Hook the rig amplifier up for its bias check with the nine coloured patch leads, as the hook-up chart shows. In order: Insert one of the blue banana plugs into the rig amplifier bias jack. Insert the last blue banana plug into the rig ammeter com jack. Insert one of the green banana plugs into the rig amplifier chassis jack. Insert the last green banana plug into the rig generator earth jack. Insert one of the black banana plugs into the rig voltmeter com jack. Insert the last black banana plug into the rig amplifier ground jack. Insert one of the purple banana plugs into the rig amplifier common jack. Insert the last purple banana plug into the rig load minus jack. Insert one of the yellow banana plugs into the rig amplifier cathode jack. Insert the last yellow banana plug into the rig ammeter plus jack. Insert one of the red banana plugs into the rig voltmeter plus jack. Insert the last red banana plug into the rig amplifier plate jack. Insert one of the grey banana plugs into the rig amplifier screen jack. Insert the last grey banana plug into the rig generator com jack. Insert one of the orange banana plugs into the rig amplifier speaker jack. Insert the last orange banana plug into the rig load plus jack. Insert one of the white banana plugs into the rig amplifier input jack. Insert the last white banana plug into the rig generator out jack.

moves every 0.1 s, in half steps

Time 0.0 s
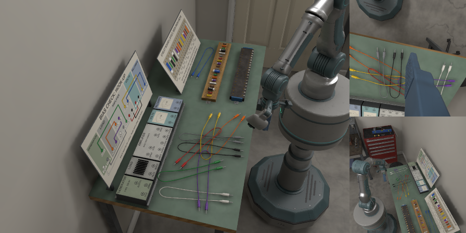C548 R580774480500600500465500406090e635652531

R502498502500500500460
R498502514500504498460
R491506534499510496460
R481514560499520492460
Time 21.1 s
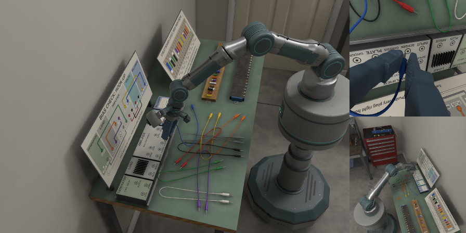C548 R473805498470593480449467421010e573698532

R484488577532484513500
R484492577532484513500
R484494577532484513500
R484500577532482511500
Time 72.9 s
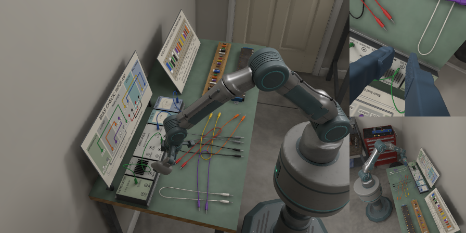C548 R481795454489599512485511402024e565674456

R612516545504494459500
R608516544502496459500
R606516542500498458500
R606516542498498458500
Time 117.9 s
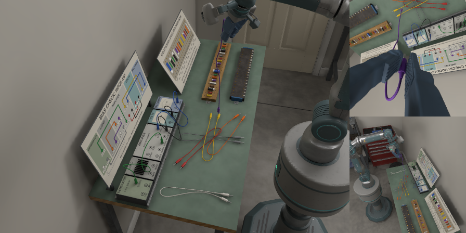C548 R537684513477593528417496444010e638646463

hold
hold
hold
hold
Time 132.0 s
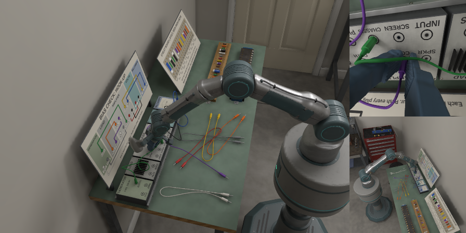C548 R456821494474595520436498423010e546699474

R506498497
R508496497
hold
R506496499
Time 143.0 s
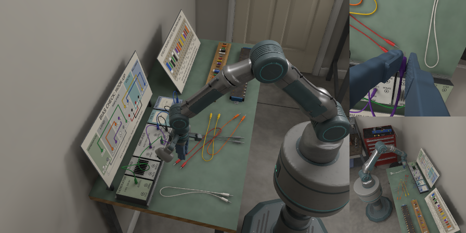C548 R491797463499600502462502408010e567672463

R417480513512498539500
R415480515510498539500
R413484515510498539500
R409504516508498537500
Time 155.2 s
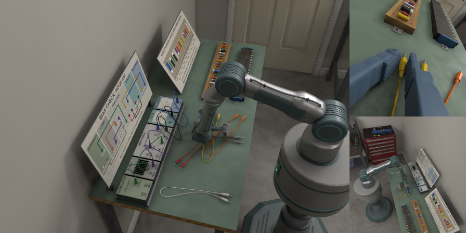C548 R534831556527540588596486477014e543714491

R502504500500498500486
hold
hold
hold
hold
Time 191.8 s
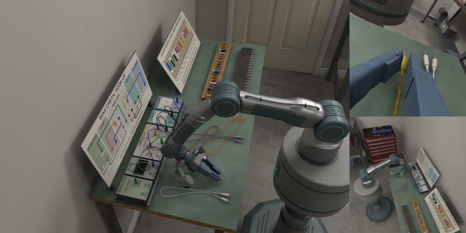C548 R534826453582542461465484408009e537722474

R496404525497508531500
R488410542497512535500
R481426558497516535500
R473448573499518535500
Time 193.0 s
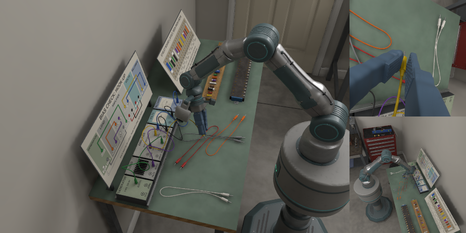C548 R517799498515586452460461417009e568679497

R464478593520510535500
R462478593522508535500
R460480595524508535500
R458480595525506533500
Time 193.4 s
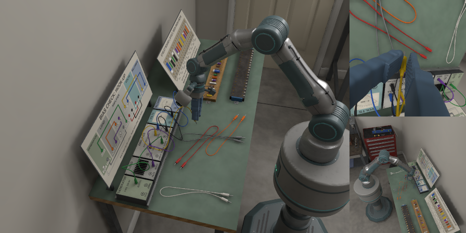C548 R509795517491593465464464414009e576674501

R456480598527504532500
R454480598529504532500
R455482600531504530500
R453482600533504527500
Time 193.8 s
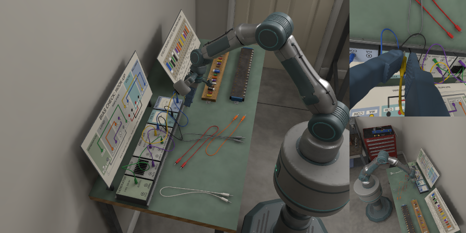C548 R499791538471594483469474409009e580672504

R451488603532502525500
R450512597532500521500
R453542586529500518500
R462574554522498511500
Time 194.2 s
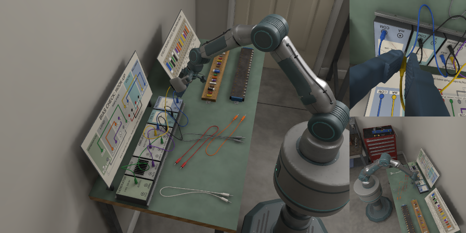C548 R489796557458591502471489405009e577677509

R475592524515496504500
R486588504
R491568497504500501500
R497536496
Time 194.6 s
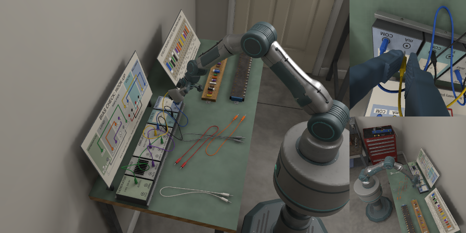C548 R486812559458591506473493404009e570687514

hold
R501498496
hold
hold
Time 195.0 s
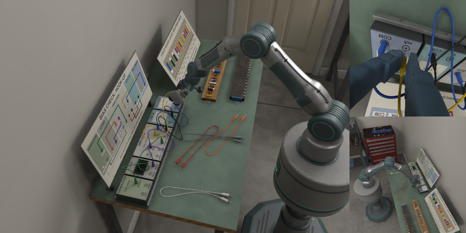C548 R487813559458590506473493404009e569688514

hold
hold
R501498494
hold
hold
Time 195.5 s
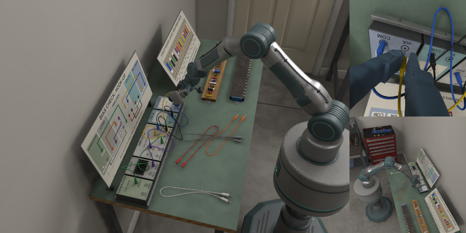C548 R486813559458590506473493404009e569688514

hold
R502496498
hold
hold
R502500498
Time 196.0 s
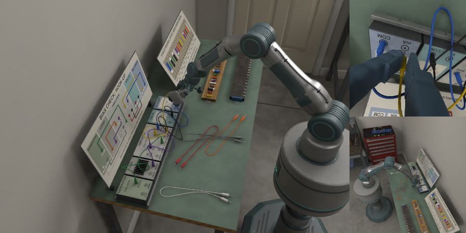C548 R486813559458590506473493404009e569688514

R502504498
R502510498
R502510498
R502512498
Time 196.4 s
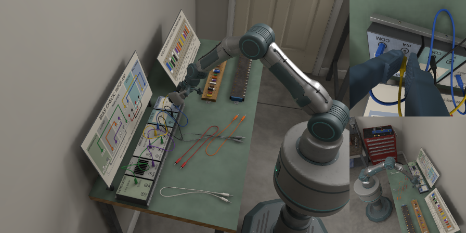C548 R486815559458590506473493404009e569689514

R502514498
R502520498
R501522496
R499526496
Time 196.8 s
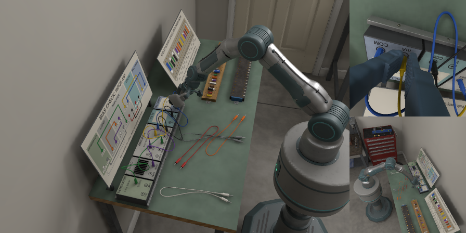C548 R486818559457590506473494404009e567691515

R501524496
R501524496
hold
R502506498
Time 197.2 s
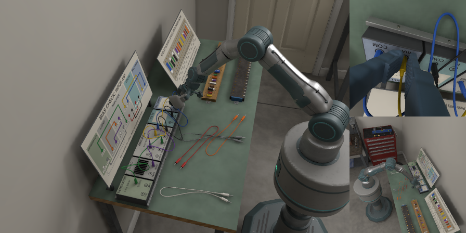C548 R486820559457590506473494404009e567692515

R503496495
R503494495
hold
hold
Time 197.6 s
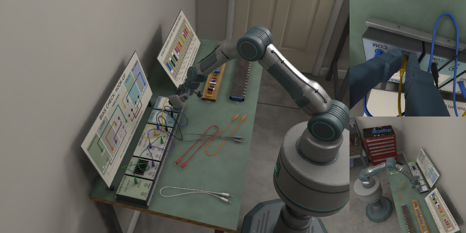C548 R486820559458590506473493404009e567692515

R504494497500500500510
R502494498500500500506
hold
hold
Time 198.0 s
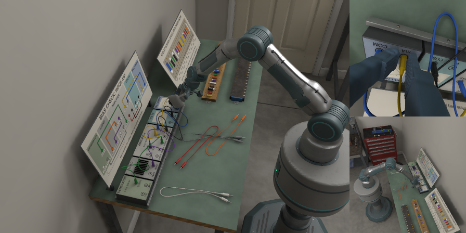C548 R486819559458590506473493404015e567692515

R506488497
R509470495
R517446493
R525424492498502500500
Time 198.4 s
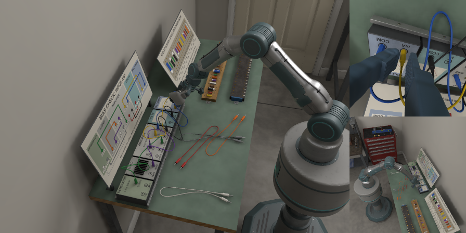C548 R488812558458590506473493404015e570688514

R531418491492510503508
R531424491484520504500
R529438490479526505500
R528444482475526506500
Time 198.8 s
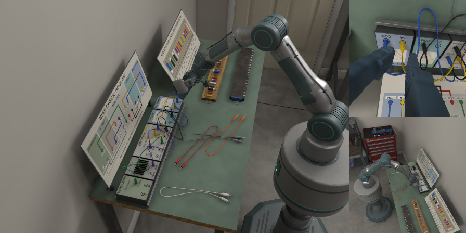C548 R494799557456590503462484409023e578677510

R524452470473526506500
R519466453470524505500
R511482440468522503500
R504494433468520501500
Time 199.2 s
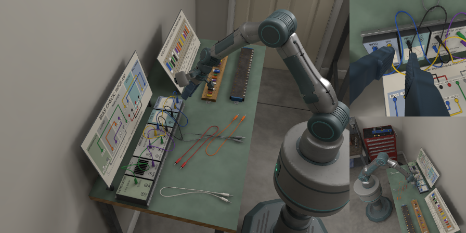C548 R497792549452588493448465422023e583672508

R502504433467518499500
R498508434465518497500
R498510436465518497500
R498510436465518497500
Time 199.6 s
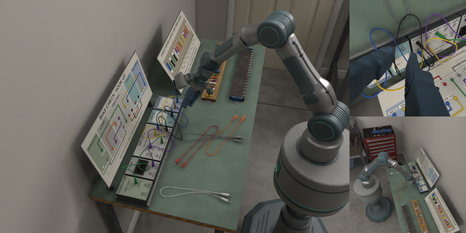C548 R497794534451584477436448443023e582672507

R498510436465518497500
R498510436467516497500
R498510436467516495500
R498510436467516495500
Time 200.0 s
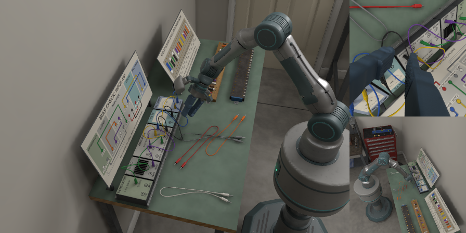C548 R496797523450580466430440462023e579674507

R496510438465518493500
R497512440465518493500
R499512439467516493500
R498510438467516493500
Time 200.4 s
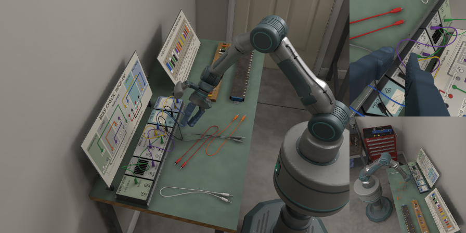C548 R495800510449572453423437489023e576677507

R498510438466516491500
R498512438466516489500
R496512438466514489500
R496512438466514489500
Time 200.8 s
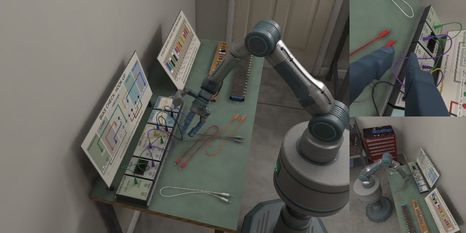C548 R494803497448563442418444512023e572681507

R498514438466514489508
R499516439466516489500
R499520441468514487500
R498526446468514487500
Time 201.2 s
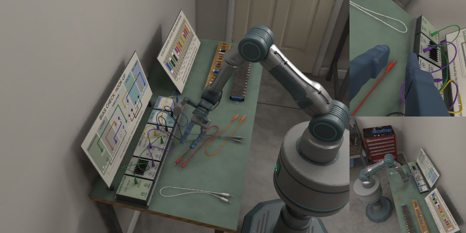C548 R494807485447553434416457533031e566686506

R497534454468516487500
R498544464469516484500
R498550476469516484500
R500552486472518486500
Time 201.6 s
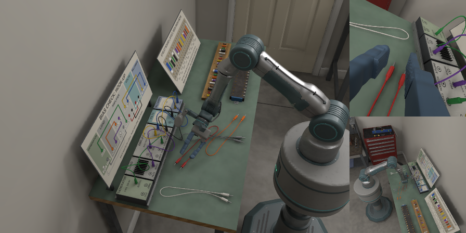C548 R493816479444544430417475550031e559696508

R499552494476518488500
R500544498485514492500
R500532498491508495500
R502516498
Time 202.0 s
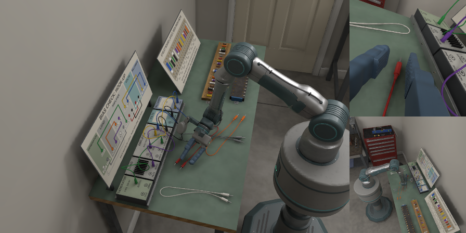C548 R493825478441540430420486559031e555707511

hold
hold
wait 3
R502496500
hold
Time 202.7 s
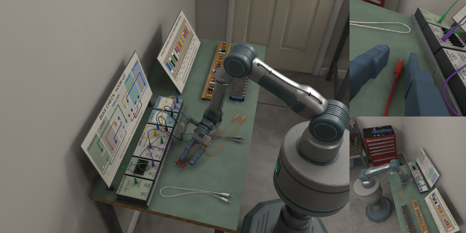C548 R493825478441540430420485559031e554707511

hold
R500498500
hold
hold
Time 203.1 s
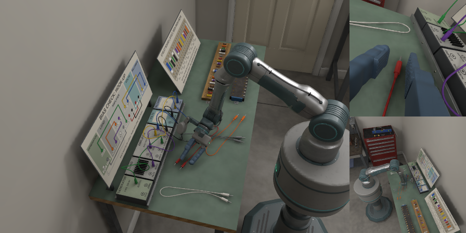C548 R493825479441540430420485559031e554707511

R501506496500502500487
R499516492500506500486
R497522492
R497520494
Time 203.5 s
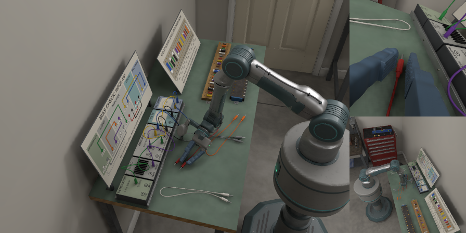C548 R492828478439540432422486561017e553710511

R501514494
R503510493500500500497
R503508495
R502506498
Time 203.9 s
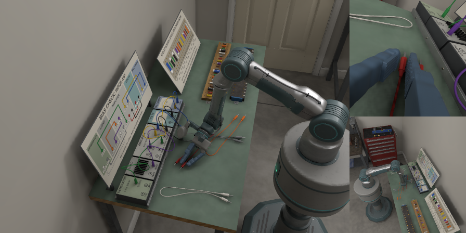C548 R492831477439540431422486561014e552712511

hold
R502502498502500500485
hold
hold
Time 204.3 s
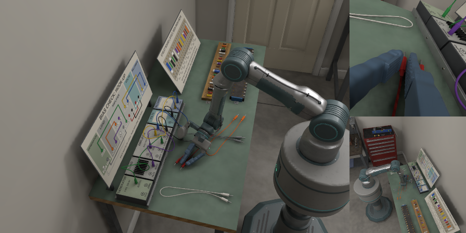C548 R492831477439540432422485561010e552712511

hold
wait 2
R500476500500496502500
R500448500503492504500
R502412502505482507500
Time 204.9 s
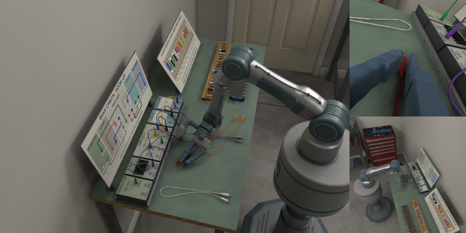C548 R492827477440540430421484559009e553709510

R505394503510474511500
R510386513512468512500
R517386520514468512500
R526386524518470509500
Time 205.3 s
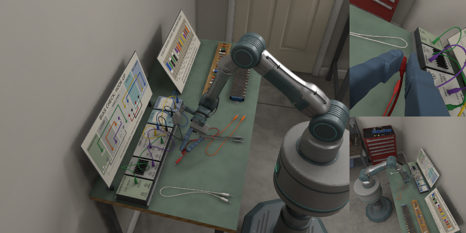C548 R493805479451542423413474541010e562693508

R532388525519472507500
R534390525523472507500
R535392527525472506500
R532392525529472506500
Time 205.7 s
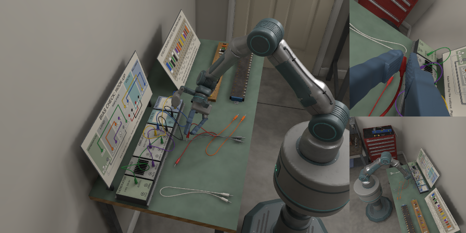C548 R500783485464552423409464519010e574676503

R532396523531474505500
R534398521533476505500
R533400519533478505500
R531402517533478505500
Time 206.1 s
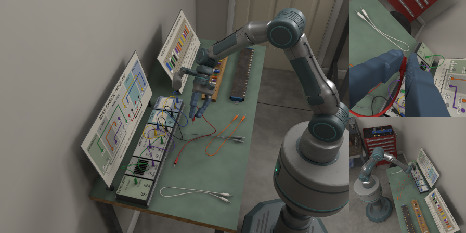C548 R506763490473567431409459495009e588662494

R531406517535480503500
R531408517537482502500
R531408516537484504500
R533408515537484504500
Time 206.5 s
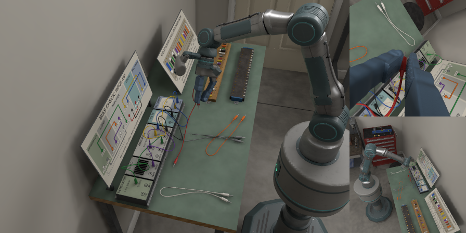C548 R512745494479582447412460474009e601654484

R533408515537486504500
R533408515539488502500
R533408515539490504500
R535408515539492504500
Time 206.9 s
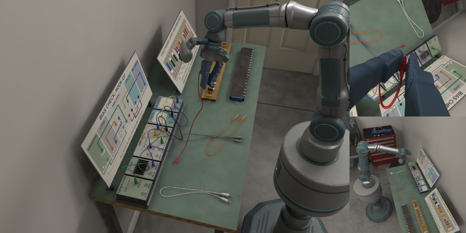C548 R517729497481592465416466458009e614649475

R535410515539494504500
R535410515539494504500
R535408515539496504500
R537406517539498506500
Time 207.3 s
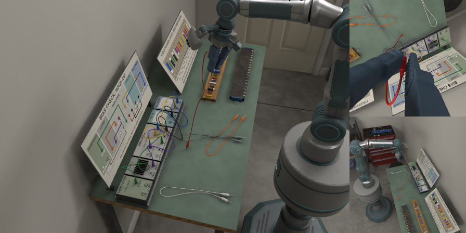C548 R525708501478597494419478445009e627646467

R539406516539498506500
R539408518539500506500
R537412519537502506500
R531426516531502507500
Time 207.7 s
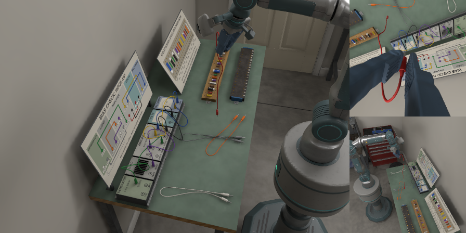C548 R532690504473594520420490441009e638646463

R524444510523502507500
R513468506
hold
R502498500
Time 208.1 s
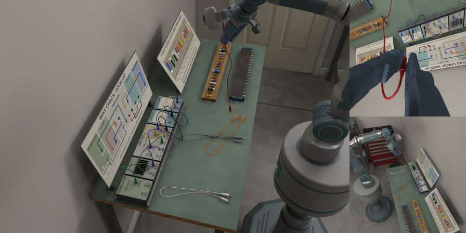C548 R535683506471591530420494441009e642646462

hold
hold
hold
hold
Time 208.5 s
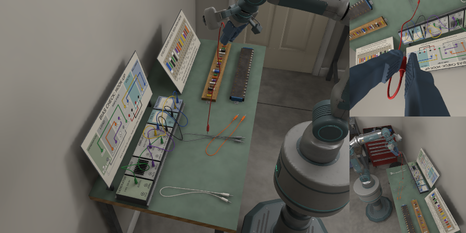C548 R535683506471591529420494441009e642646462

R504500499502500500500
hold
hold
hold
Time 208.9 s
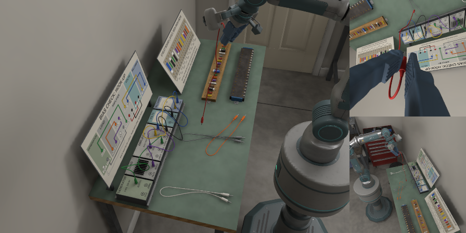C548 R535683506471591530420494441009e643646462

hold
hold
hold
hold
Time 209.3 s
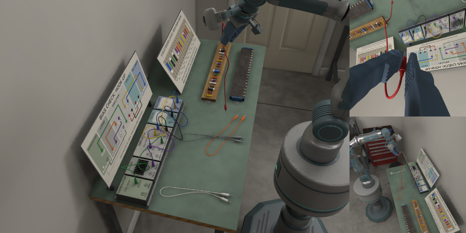C548 R535683506471591530420494441009e643646462

hold
hold
hold
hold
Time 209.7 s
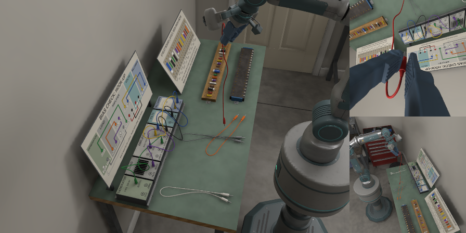C548 R535683506471591530420494441009e643646462

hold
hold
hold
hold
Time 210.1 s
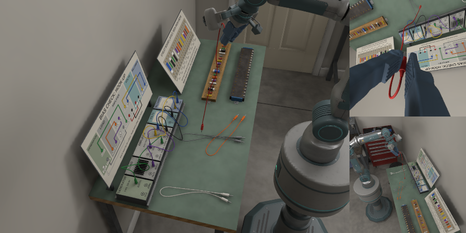C548 R535683506471591530420494441009e643646462

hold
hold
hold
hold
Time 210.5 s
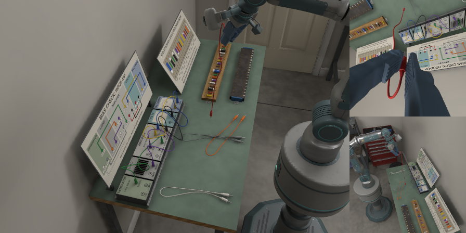C548 R535683506471591530420494441009e643646462

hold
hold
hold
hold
